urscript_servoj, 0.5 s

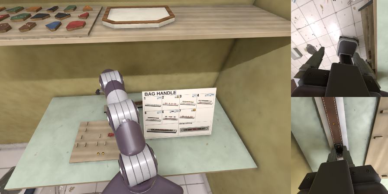R joints 42 59 15 59 0 47 101, 449 -535 40, 0 0 -100, -60 80 0, 23. L joints 5 4 32 108 0 37 -5, 381 218 182, 0 0 -100, 0 -100 0, 94. Torso joints 730. Base. Head -64 47. Camera -23 -73 786, 30 -62 -73, -90 -44 0
servoj([0.7300, 1.0298, 0.2681, 1.0283, 0.0071, 0.8124, 1.7672]) # right
rq_move(192) # right
servoj([0.0934, 0.0639, 0.5533, 1.8772, 0.0006, 0.6478, -0.0939]) # left
rq_move(0) # left
set_torso([0.730])
set_base([0.000, 0.000, 0.0000])
set_head([-1.1138, 0.8149])

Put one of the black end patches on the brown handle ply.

servoj([0.7293, 1.0322, 0.2679, 1.0268, 0.0071, 0.8125, 1.7679]) # right
rq_move(151) # right
set_base([0.000, 0.000, -0.0002])
